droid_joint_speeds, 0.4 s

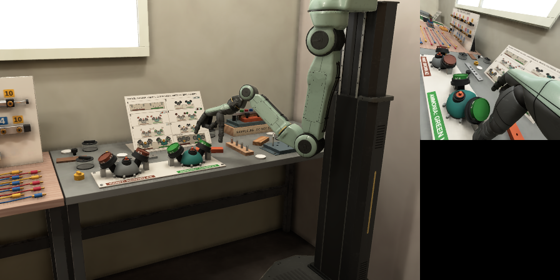R joints 64 -1 129 17 -81 1, 375 -381 118, 30 -1 -95, 55 -82 18, 75, tips 20 -8 148, 20 119 149, 8 53 90, -14 49 79. Torso joints 630. Base. Camera 1129 1110 568, -44 -86 -27, -89 46 0

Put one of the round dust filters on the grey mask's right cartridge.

[0.39, 0.06, 0.04, 0.18, -0.22, -0.14, 0.57, 0.001, 0.036, 0.001, 0.000, -0.034, 0.001, 0.000, 0.000, 0.000, 0.000, 0.000, 0.000, 0.000, 0.000, 0.000, 0.000]
